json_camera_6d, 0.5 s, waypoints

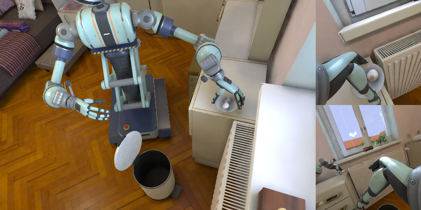R -249 9 969, 89 2 45, 38 48 -79, 96, tips 15 -12 123, 21 106 124, 4 106 125, -13 107 122. L 323 -5 959, 8 78 62, -92 -18 35, 96, tips 15 15 122, 21 -105 124, 3 -105 125, -13 -101 122. Camera 1600, -14 -58 -80
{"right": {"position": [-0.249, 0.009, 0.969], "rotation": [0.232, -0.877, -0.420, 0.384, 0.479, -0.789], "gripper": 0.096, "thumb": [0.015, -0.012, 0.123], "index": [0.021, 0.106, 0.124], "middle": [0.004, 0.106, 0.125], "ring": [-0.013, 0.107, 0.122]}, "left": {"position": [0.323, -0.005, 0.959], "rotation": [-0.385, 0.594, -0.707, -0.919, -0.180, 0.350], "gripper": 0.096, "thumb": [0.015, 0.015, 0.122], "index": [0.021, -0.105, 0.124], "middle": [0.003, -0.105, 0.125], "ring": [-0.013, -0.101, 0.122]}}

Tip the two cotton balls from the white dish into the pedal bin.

{"right": {"position": [-0.249, 0.009, 0.968], "rotation": [0.232, -0.877, -0.420, 0.384, 0.479, -0.789], "gripper": 0.096, "thumb": [0.015, -0.012, 0.123], "index": [0.021, 0.106, 0.124], "middle": [0.004, 0.106, 0.125], "ring": [-0.013, 0.107, 0.122]}, "left": {"position": [0.239, 0.008, 0.944], "rotation": [-0.386, 0.593, -0.707, -0.919, -0.180, 0.350], "gripper": 0.089, "thumb": [0.013, 0.011, 0.122], "index": [0.020, -0.101, 0.125], "middle": [0.004, -0.101, 0.126], "ring": [-0.013, -0.099, 0.122]}}
